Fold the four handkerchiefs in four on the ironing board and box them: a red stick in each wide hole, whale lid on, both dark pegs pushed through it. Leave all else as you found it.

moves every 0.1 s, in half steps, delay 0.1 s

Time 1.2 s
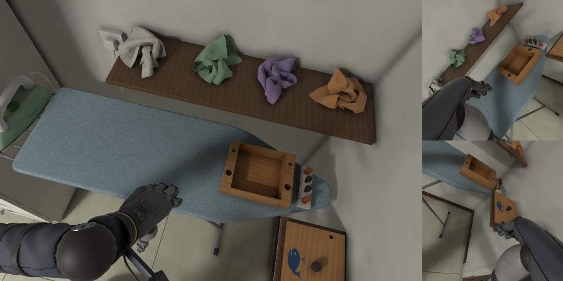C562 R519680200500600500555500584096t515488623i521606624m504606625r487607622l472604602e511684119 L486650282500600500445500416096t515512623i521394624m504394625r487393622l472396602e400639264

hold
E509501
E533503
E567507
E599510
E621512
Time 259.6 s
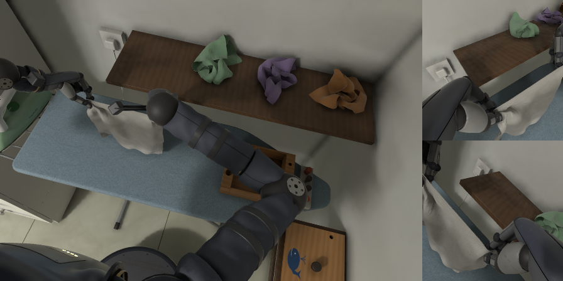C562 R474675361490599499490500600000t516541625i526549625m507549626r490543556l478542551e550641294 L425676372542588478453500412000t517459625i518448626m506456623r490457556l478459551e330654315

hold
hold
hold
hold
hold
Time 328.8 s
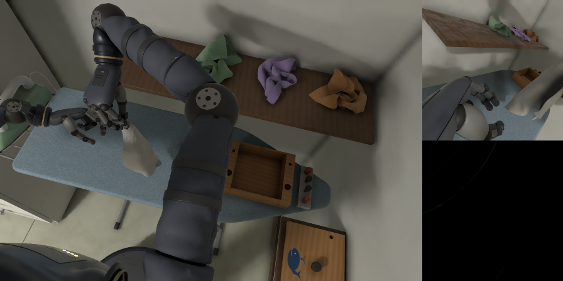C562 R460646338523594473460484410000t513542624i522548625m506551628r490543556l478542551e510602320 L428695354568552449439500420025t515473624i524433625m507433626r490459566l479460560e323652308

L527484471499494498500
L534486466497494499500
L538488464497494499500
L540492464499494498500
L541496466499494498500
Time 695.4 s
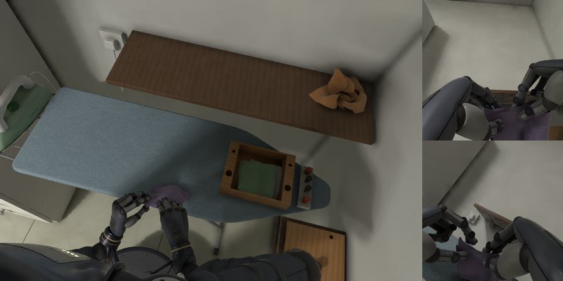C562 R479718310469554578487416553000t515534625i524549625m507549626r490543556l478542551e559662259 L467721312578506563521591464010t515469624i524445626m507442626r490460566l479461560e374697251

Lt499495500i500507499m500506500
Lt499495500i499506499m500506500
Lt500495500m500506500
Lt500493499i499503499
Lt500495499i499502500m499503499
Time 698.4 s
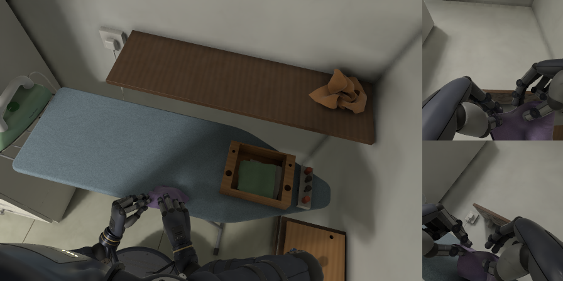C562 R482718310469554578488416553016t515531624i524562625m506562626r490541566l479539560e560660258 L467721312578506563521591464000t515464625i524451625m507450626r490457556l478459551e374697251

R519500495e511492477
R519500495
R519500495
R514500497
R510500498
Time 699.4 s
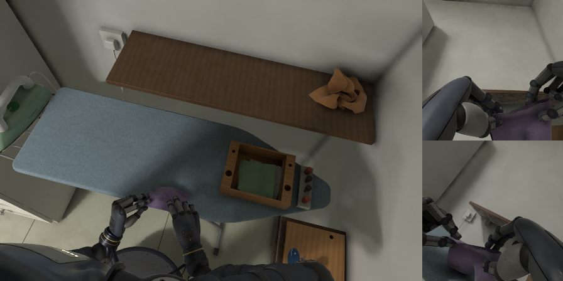C562 R488718308469554578487416553016t515531624i524562625m506562626r490541566l479539560e563657253 L467721312578506563521591464000t515464625i524451625m507450626r490457556l478459551e374697251

R500506500t500504500i500495500m500494500
Rt500504500i500494500m500494500
R499504498t500504500i500495500m500494500
R499504498t500504500i500494500m500494500
Rt500505500i500494499m500494499
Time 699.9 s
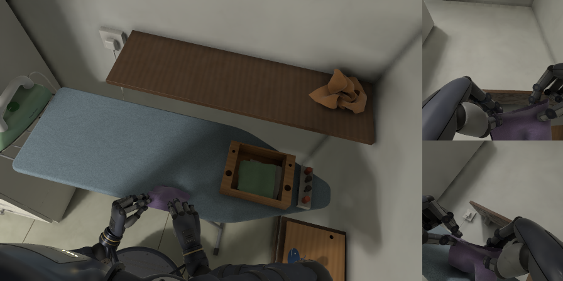C562 R488719308469554578487416553002t515537625i524554626m506553626r490541566l479539560e563658253 L467721312578506563521591464000t515464625i524451625m507450626r490457556l478459551e374697251

Rt500506500i499493499m500494499
Rt500504499i499496499m500497498
Rt501515495i497492498m499491496r500500499l500500499
Rt502526489i496487495m498486492r500500497l501500497
Rt504533485i495483493m498482490
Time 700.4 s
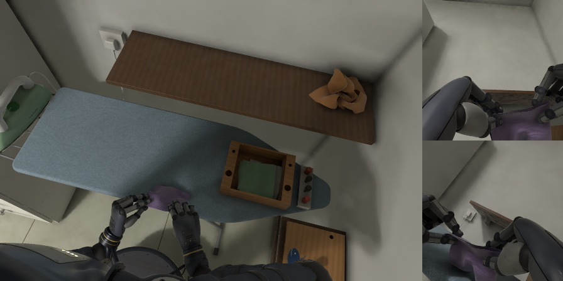C562 R488719308469554578487416553000t515536626i524550626m507552627r490541565l478539559e563658253 L467721312578506563521591464000t515464625i524451625m507450626r490457556l478459551e374697251

Rm497483490r500500497
Rr500500497l501500497
hold
Rr500500497
Ri500484493r500501497l500500498
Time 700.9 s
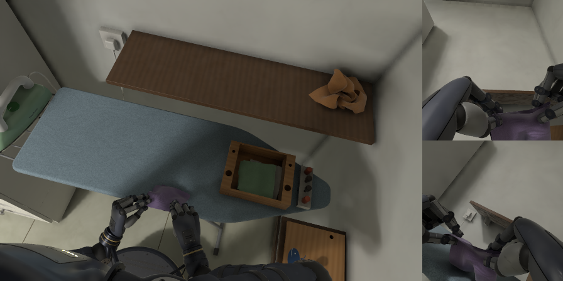C562 R488719308469554578487416553000t514536625i519550625m507551626r490540560l479539555e562658254 L467721312578506563521591464000t515465625i524451625m507450626r490457556l478459551e374697251

Rl500500498
Rr500501498l500501498 L500498500e511498483
Rr499501498 Le523494464
Rl500501499 Le532492454
Rr499501499l500501499 Le534492455
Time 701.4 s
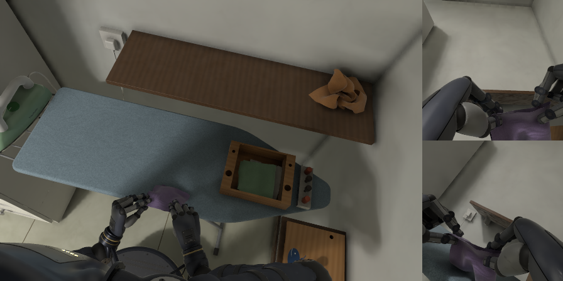C562 R488719308469554578487416553000t514536625i522550626m507551627r490542557l479540552e562658254 L467720312578506563521591465000t515465625i524451625m507450626r490457556l478459551e378696245

R500502500r500501499 Le538490458
Rl500501499 L498500501e539488462
Rr500501499 Le542488465
Re501502491 Le539490473
Re504504471 L499500498
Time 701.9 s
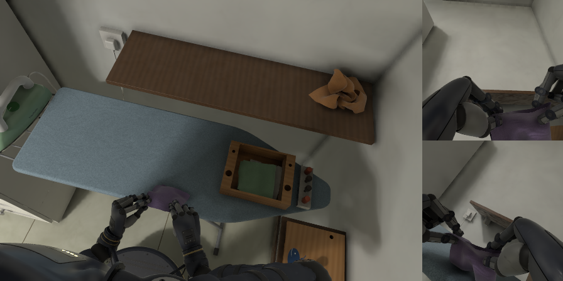C562 R488719308469554578487416553000t514536625i522550626m507551627r490543556l478541551e562659253 L467721313578506563521591464000t515465625i524451625m507450626r490457556l478459551e389693235

Re502508454
Re501508451
Re499508451
R500498500e497508452
Re494508455
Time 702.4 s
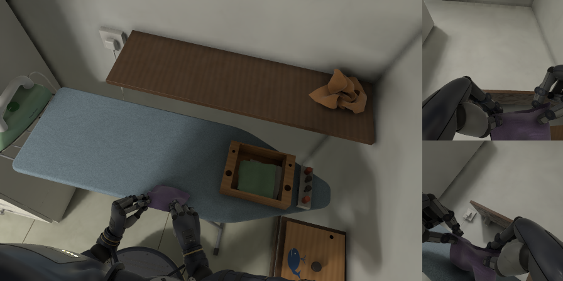C562 R488719308469554578487416553000t514536625i522550626m507551627r490543556l478542551e562661240 L467721312578506563521591464000t515465625i524451625m507450626r490457556l478459551e389693234

Re492508456
Re490510457
Re488510457
Re486510458
Re484510457
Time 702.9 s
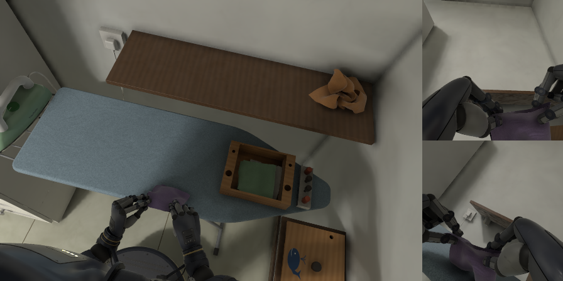C562 R488719308469554578487416553000t514536625i522550626m507551627r490543556l478542551e560663228 L467721312578506563521591464000t515465625i524451625m507450626r490457556l478459551e389693234

Re484512457
R498500501e482512458
Re478512459
Re476510458
Re473512457
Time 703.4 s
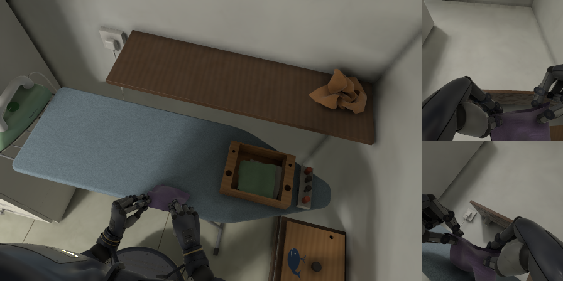C562 R488719308469554578487416553000t514536625i522550626m507551627r490543556l478542551e554666217 L467721312578506563521591464000t515465625i524451625m507450626r490457556l478459551e389693234

Re481508466 L501498502499502503500
R500496500498500501500 L501494502498506507500
R501492502496500501500 L499490503499510513500
R501490502496502500500 L500486504496512518500
R501486504496502500500 L502482506496514523500
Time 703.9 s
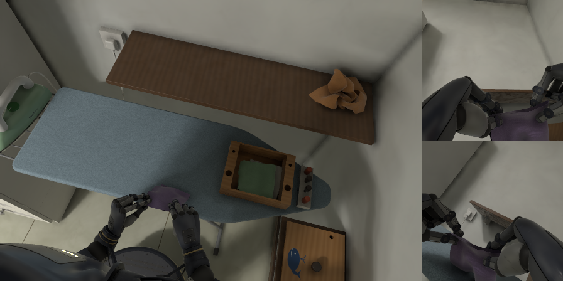C562 R488718308469555577488417555000t514536625i522550626m507551627r490543556l478542551e552666212 L467719313580513558512592462000t515465625i524451625m507450626r490457556l478459551e383692233

R502484506494502500500 L502478506494516524500
R505482509494502500500 L503476509495516526500
R506480511494500502500 L507476512495516526500
R507478512494500502500 L507474514495516526500
R507478512494502500500 L509472514494516524500
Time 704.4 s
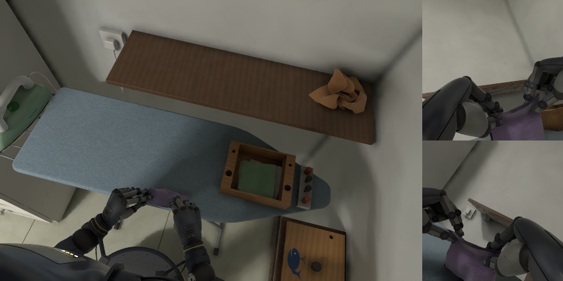C562 R489714310470559574489420559000t514536625i522550626m507551627r490543556l478542551e555663212 L469714315582535545485589458000t515464625i524451625m507450626r490457556l478459551e369692236

R507476512494502500500 L510470515496518523500
R507474512494502500500 L511470517496518525500
R510474515494502500500 L511470519494516524500
R511474517492500501500e505490496 L514470520491514522500
R518470521488500502500e505486490 L520466520489510517500
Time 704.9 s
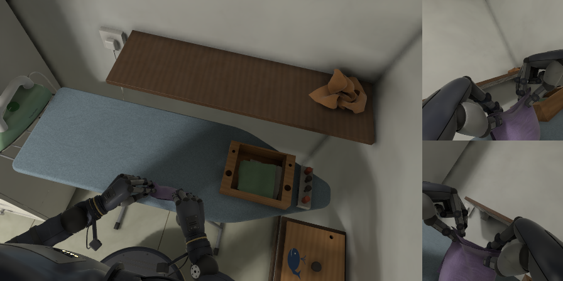C562 R491707314471564571490424564000t514536625i522550626m507551627r490543556l478542551e556660211 L472707319578555530459581458000t515464625i524451625m507450626r490457556l478459551e355693258

R530464523484502504500e512476493 L528462524485504510500
R542458527482500504500 L538460528481500505500
R550456531481500505500 L550458531481500505500
R555460533481500505500 L554460531481500505500
R558468534480500503500 L555466533481500505500
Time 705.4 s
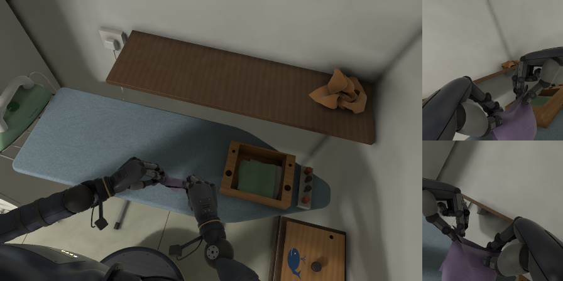C562 R501697321468573560493435576000t514536625i522550626m507551627r490543556l478542551e565648215 L482697325574565518451570447000t515464625i524451625m507450626r490457556l478459551e360694281

R556476530484500502500 L554476531484500504500e553496568
R555484527490502502500 L553482527490500502500
R554488525494502502500 L554488525494500500500
R556490524496500501500 L556488524496500500500
R560492523496500501500 L556490524494500502500
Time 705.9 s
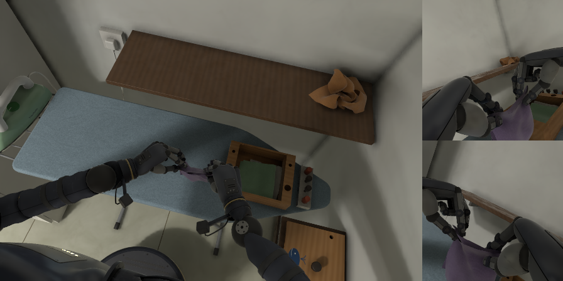C562 R516692328466579552494444582000t514536625i522550626m507551627r490543556l478542551e570637219 L497692333572569510450562440000t515464625i524451625m507450626r490457556l478459551e376693294

R560492524494500500500 L558492523494500502500
R562494524494502500500 L560494523496500501500
R563494526496502501500 L562494524496500500500
R559496521496500501500 L557494521496500500500
R551496517496500500500e489530500 L551496517496500501500
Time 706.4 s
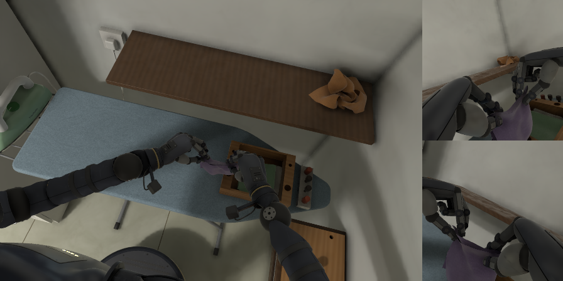C562 R533690335465581548495447585000t514536625i522550626m507551627r490543556l478542551e568643217 L514690339571570507449558437000t515464625i524451625m507450626r490457556l478459551e392689301

R541498512e493522503 L539498513496500501500e537484518
R529500510498500501500e495514504 L529498508e524484519
R517498506 L515498505e513490512
L505498502
L500500500
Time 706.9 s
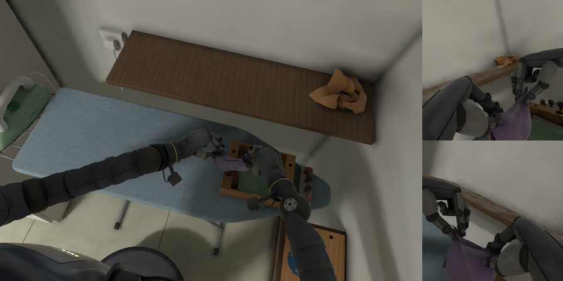C562 R542690338465581546495449586000t514536625i522550626m507551627r490543556l478542551e566646218 L522689342571571505448557436000t515464625i524451625m507450626r490457556l478459551e399686305

hold
hold
hold
hold
hold
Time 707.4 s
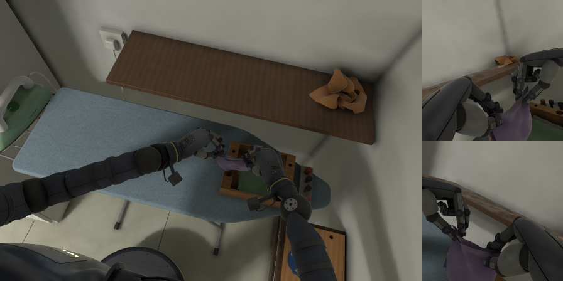C562 R542690338465582546495449586000t514536625i522550626m507551627r490543556l478542551e566646218 L522689342571570506449557436000t515464625i524451625m507450626r490457556l478459551e399686305

R500498500e505496502 L497498499e500506504
Re510496503 Le501514508
Re511498502 L500498500e502518510
Re511498502 Le504520511
Re511498502 Le505522513
Re511500500 Le503526514
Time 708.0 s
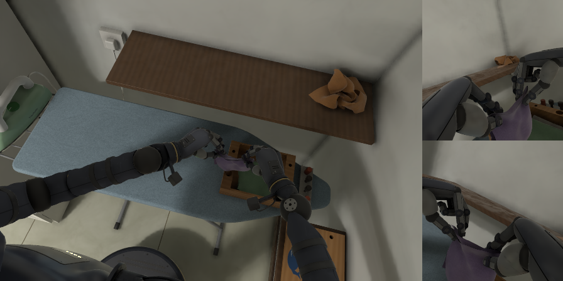C562 R542690338465582546495449586000t514536625i522550626m507551627r490543556l478542551e569646218 L522689342571570506449557436000t515464625i524451625m507450626r490457556l478459551e399691307

Re511502500 Le506528515
Re509504501 Le506528517
Re506506500 Le506528517
Re506512498 Le508528516
Re503520497 Le508528516
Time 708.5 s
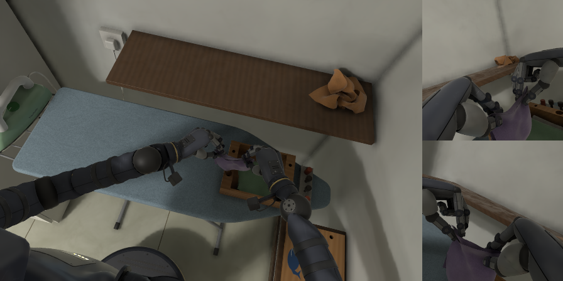C562 R542690338465582546495449586000t514536625i522550626m507551627r490543556l478542551e571647218 L522689342571570506449557436000t515464625i524451625m507450626r490457556l478459551e401699311

Re500526496 Le510526515
Re500528496 Le509524514
R500500500e499528496 Le509522512
Re499526498 Le506518511
R500500500e499522498 Le505514509
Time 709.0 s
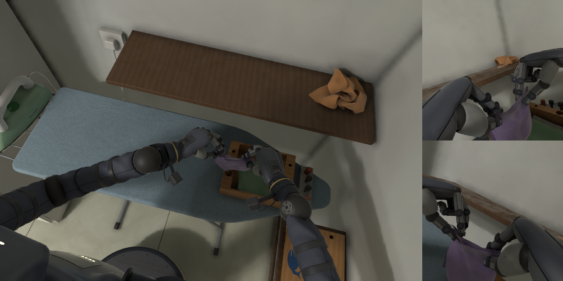C562 R542690338465582546495449586000t514536625i522550626m507551627r490543556l478542551e571654217 L522689342571570506449557436000t515464625i524451625m507450626r490457556l478459551e403706315

Re499518498 Le505510507
L500500500
hold
hold
hold
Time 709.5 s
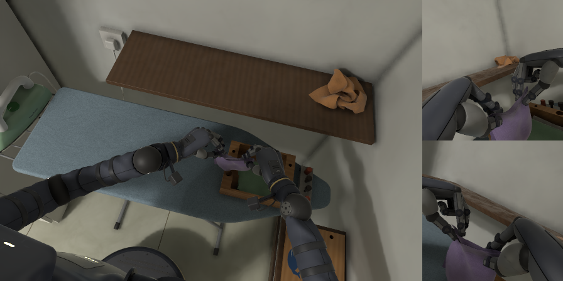C562 R542690338465582546495449586000t514536625i522550626m507551627r490543556l478542551e571657217 L522689342571570506449557436000t515464625i524451625m507450626r490457556l478459551e404707315

hold
R507502502 L505500502e505496507
R517500504 L514500503e509488514
R524500506497502499500 L524500506499498503500e514478520
R527500509 L529502508e515472524
R531502510499502498500 L529502510501498502500e516470526
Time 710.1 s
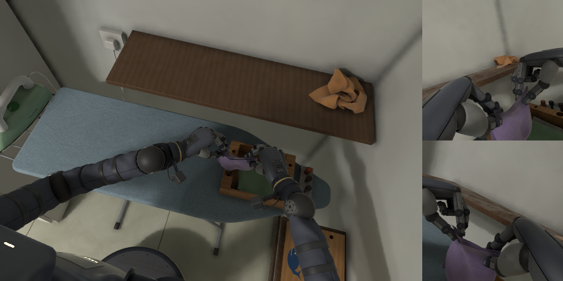C562 R546690339466582546496450587000t514536625i522550626m507551627r490543556l478542551e572657218 L526689343570571506449556435000t515464625i524451625m507450626r490457556l478459551e407703319

R531500510501504497500 L531502510501498502500e519468523
R532500512 L531500510501496502500e521466522
R532502512499502498500 L529500510e520466520
R532502512499502498500 L530502512498498501500e520464520
R530502512499504498500 L530504512498498501500e522464518
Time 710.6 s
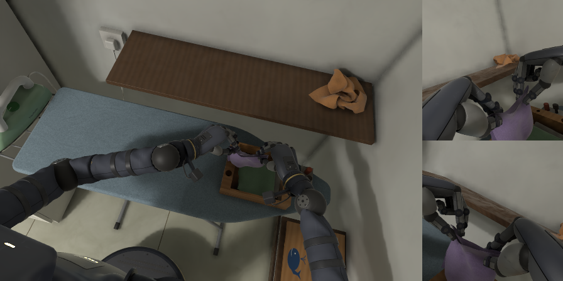C562 R555690342468583546497450587000t514536625i522550626m507551627r490543556l478542551e573655220 L535690346569572508449556434000t515464625i524451625m507450626r490457556l478459551e412694325

R528502513499504498500 L528504513501496502500e523464515
R528502513499502496500 L528502513e522464513
R526504514499502498500 L528502513501498502500e524462512
R526506514 L527506515e523464511
R529508515 L527508515e522466509
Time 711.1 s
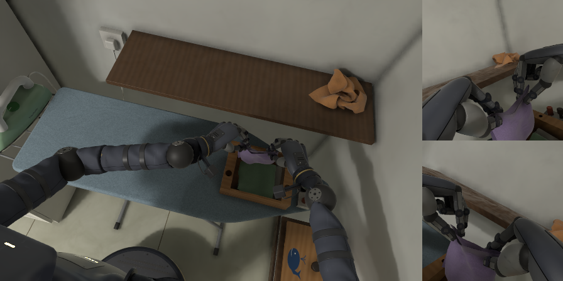C562 R562691345470583546498451587000t514536625i522550626m507551627r490543556l478542551e574650225 L543691350567573510450555433000t515464625i524451625m507450626r490457556l478459551e419684329

R530510517499502498500 L527512515e526466505
R530514519 L527514515e526468501
R526518518 L525516516e527472498
R521522516 L521520516e522480496
R516522513502500499500 L516522513e516484496
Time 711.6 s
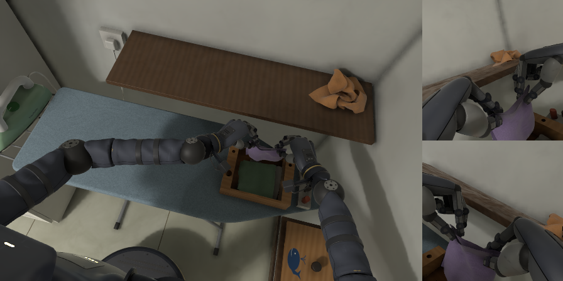C562 R570695350471584546499451587000t514536625i522550626m507551627r490543556l478542551e575641234 L550695354567573510450555433000t515464625i524451625m507450626r490457556l478459551e425676329

R511526511 L509526512502500499500e511490496
R505530507504500499500e500500523 L503530507e508504493
R500532500506500500500e501506515 L498534501504500500500e505520490
R498532494508500499500e501512504 L498534494508500499500e499530485
R497530486507500497500e500514496 L497530486507500497500
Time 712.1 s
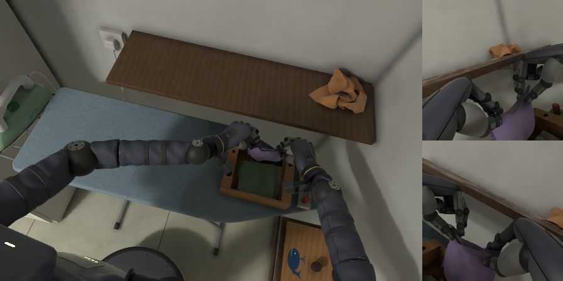C562 R572703352471582549498448586000t514536625i522550626m507551627r490543556l478542551e575642239 L552703356567573512450557434000t515464625i524451625m507450626r490457556l478459551e427678326

R497526480506500498500e501512491 L495526481506500498500
R493522477506500498500e501512485 L493524477506498498500
R492522473506500498500e499510481 L493522475506498498500
R493520470506500498500e499510479 L492520473506500500500
R493520470504500500500e499510479 L492520473
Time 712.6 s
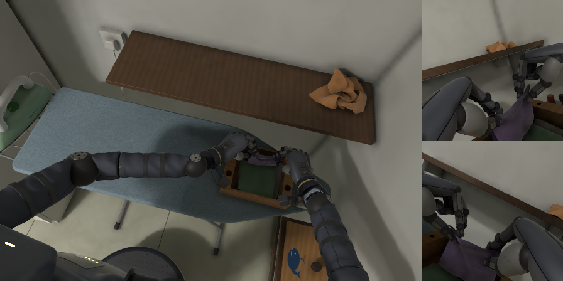C562 R571710346473580554497443582000t514536625i522550626m507551627r490543556l478542551e575645234 L551710351569571516452561437000t515464625i524451625m507450626r490457556l478459551e425686323

R494520472504500500500e497508480 L493520470504500499500
R494518472504500499500e497508480 L493518470504500499500
R493516470504500499500e496508478 L493516470
R493516470 L493516470502502499500
R491516471502500499500 L491518471504500499500
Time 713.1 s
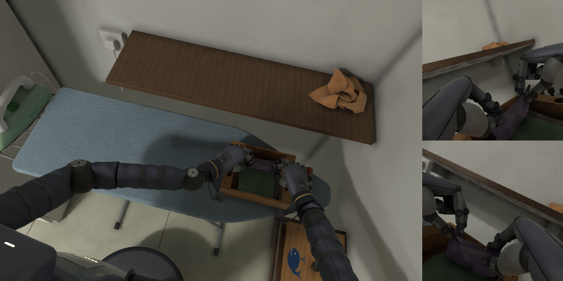C562 R569715338474578557497440580000t514536625i522550626m507551627r490543556l478542551e575647228 L549715343569570518452563440000t515464625i524451625m507450626r490457556l478459551e423692319

R491516471e496518472 L491516471
R495514474e491520471 L493514475
R496512478e493520475 L494512479
R496508484e492518478 L496508484
R497506491e493516486 L498506488
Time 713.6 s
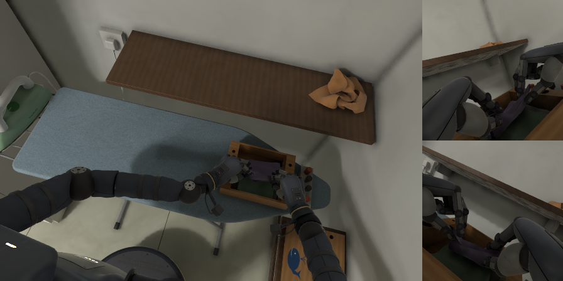C562 R568719331474577558497440580000t514536625i522550626m507551627r490543556l478542551e573652221 L548719336570569520452565440000t515464625i524451625m507450626r490457556l478459551e422697317

R498502494e497510493
Re499502498
hold
hold
hold
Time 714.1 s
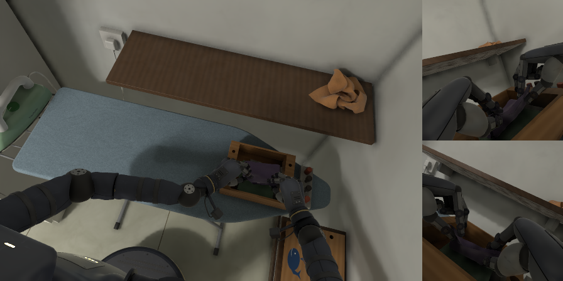C562 R567719330474577558497440580000t514536625i522550626m507551627r490543556l478542551e573653220 L548720335570569520452565440000t515464625i524451625m507450626r490457556l478459551e422697316

hold
Rt504530487i498487494m497486492r500500501l500500501 Lt503471488i496512495m498513492l500500501
Rt502516493i500498498m498496495r500499504l501499503 Lt501484494i498501499m499502496r500500503l500500503
Rt501500498i501509500m499508498r500497509l501498507 L498500501t500500498i499490500m500490498r501504506l501502507
Rt500494499i500514501m499512499r500498505l500499505 Lt500506499i499485500m500487499r500503509l501502505
Rt500491500i499513499m499512500l500499503 Lt500508500i500484500m500487500r500502506
Ri500508500m499507501r500500502l500500502 Li500490499m500492501r500500504l500500502
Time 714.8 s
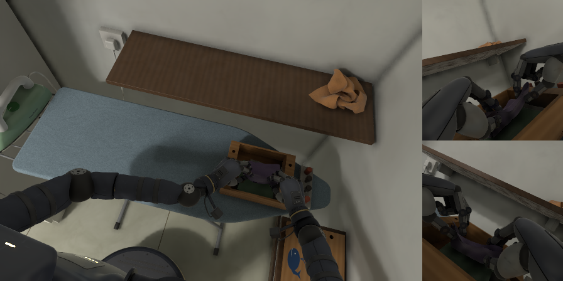C562 R568719330474577558497440580011t515534624i524560626m507560625r490540563l478540557e573653220 L547720335570569520452565440010t515466624i524442625m506440624r490460563l478461557e422697316

Rt500497500i499502499m499502500 Li499497500m500498501
Ri500499500
Rm500499500r500500502l501500501 Lt500499500i500501500l501500501
Lt500499500i500501500
hold
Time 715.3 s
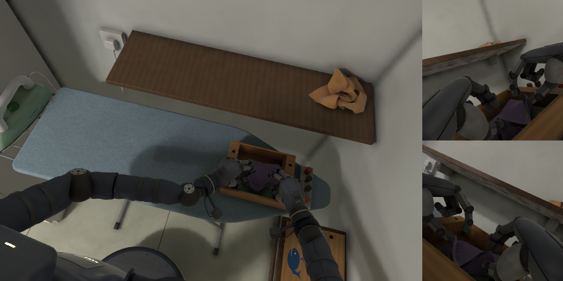C562 R568719330474577558497440580019t515529624i524563625m506564625r490540566l479540559e573653220 L547720335570569519452565440019t515470624i524436625m506436626r490460566l479461559e422697316

hold
R504500499 L496500500498500501500
R507500495496500501500 L489500498496500501500
R510498492494500502500 L484498497496500501500
R511498489494500502500 L482496496494500502500
R512496487494500500500 L480496497494500502500
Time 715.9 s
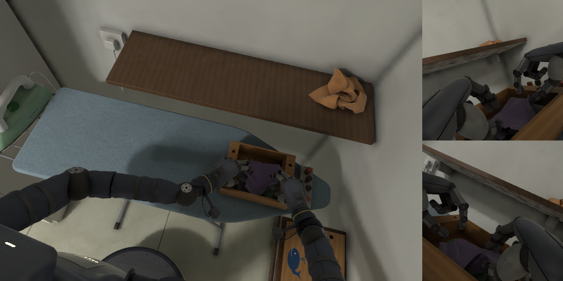C562 R570719329473579555498442582019t515529624i524563625m506564625r490540566l479540559e572653218 L544719334569571517452562438019t515470624i524436625m506436626r490460566l479461559e419698318

R512494487494498500500e495508487 L480496497494500500500
R512490487494498502500 L482492496494500500500
R513488489494500502500 L480488497494500502500
R510488488494500500500 L482486498494500502500e484488521
R510486488496500500500 L484486497494500502500
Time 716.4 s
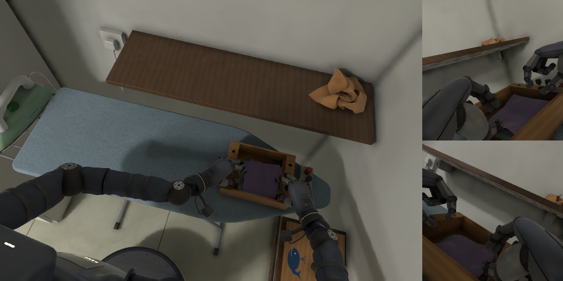C562 R573717325472582550498447585019t515529624i524563625m506564625r490540566l479540559e571654214 L539717334568572513451558435019t515470624i524436625m506436626r490460566l479461559e414697322

R510484488496500501500 L484486497
R509484490 L485484495
R509484490 L486484497497500499500
R507484489498500501500 L486482497
R507482489 L486482497498500501500
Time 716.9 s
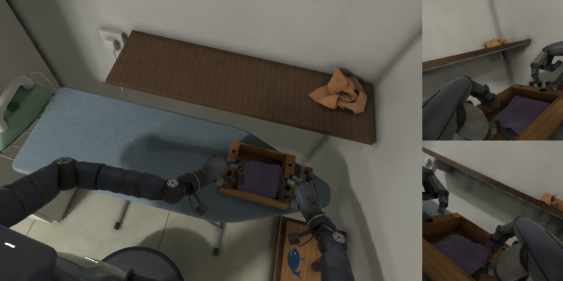C562 R576713322471583548498449586019t515529624i524563625m506564625r490540566l479540559e569655210 L535713332568573512451556433019t515470624i524436625m506436626r490460566l479461559e410696325

R507480489498500501500 L488482496
R507480489 L488480496
R505480492 L490480495498500501500
R504482492498500501500 L490482497
R504484492 L493484498
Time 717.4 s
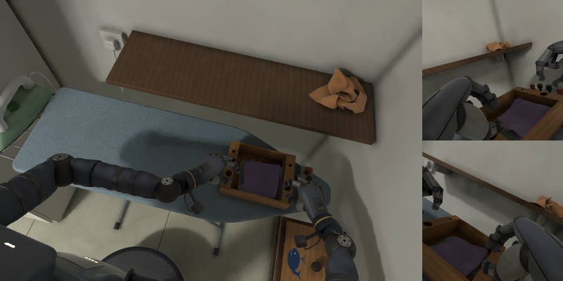C562 R577708319471583547498450587019t515529624i524563625m506564625r490540566l479540559e568656206 L532708331567573511451555433019t515470624i524436625m506436626r490460566l479461559e408694327

R502488495 L495486498e497488510
R501492497e495510493 L497490497498500501500
Re496510495
R500498500 L500498500
hold
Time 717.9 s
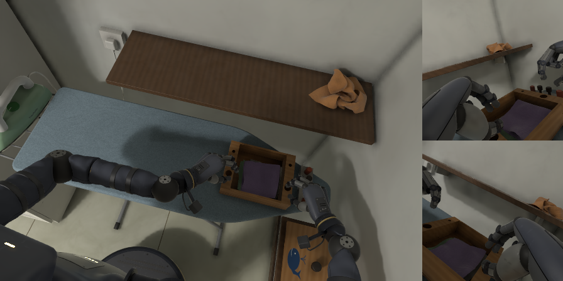C562 R578706318471583547498450587019t515529624i524563625m506564625r490540566l479540559e567658205 L531706331567574510450554432019t515470624i524436625m506436626r490460566l479461559e408692328

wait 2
R500496500 L500496500
R500486500e500486500 L500486500e498488501
R497472499e500470500 L498472501e497472499
R497458499e500458500 L498458501e497460499
R499448498e499454498 L497448499e501454502
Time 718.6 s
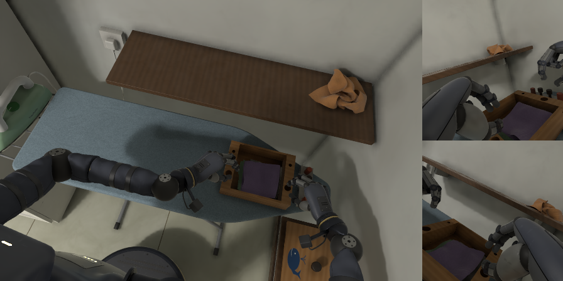C562 R578701318470583547498450587019t515529624i524563625m506564625r490540566l479540559e567652204 L531701331567574510450554432019t515470624i524436625m506436626r490460566l479461559e408687328

R500446500e499456498 L499446498e501454504
R500454500e499458498 L500454500e501458502
R498462501e500460500 L500462500e500460500
R498462501e500460500 L500464500e497460499
R500458500e500458500 L500460500e497460499
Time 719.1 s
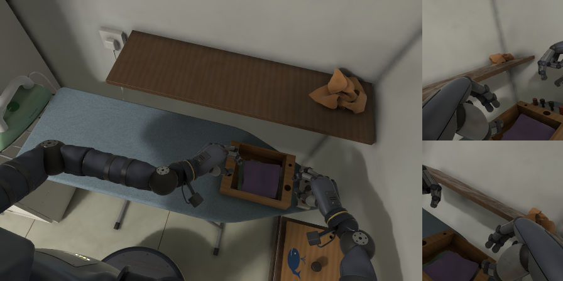C562 R578688318471583547498450587019t515529624i524563625m506564625r490540566l479540559e567641204 L531688331567574510450554432019t515470624i524436625m506436626r490460566l479461559e408675329

R500456500e500458500 L498458501e498458501
R500458500e500458500 L498458501e498458501
R498460501e500458500 L500460500e498460501
R498468501e500462500 L500468500e499464498
R500482500e501472502 L500480500e499474496
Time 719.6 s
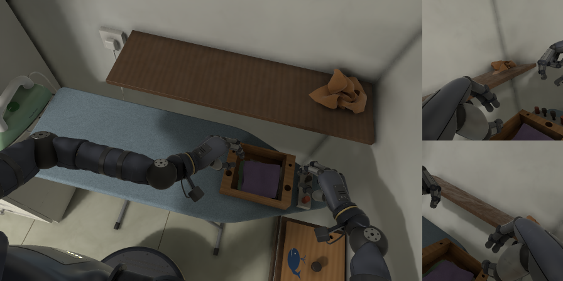C562 R578677318471583547498450587019t515529624i524563625m506564625r490540566l479540559e567629204 L531677331567574510450554432019t515470624i524436625m506436626r490460566l479461559e408664328

Re500488500 Le497490497
R500498500 L500500500
R500498500
hold
hold
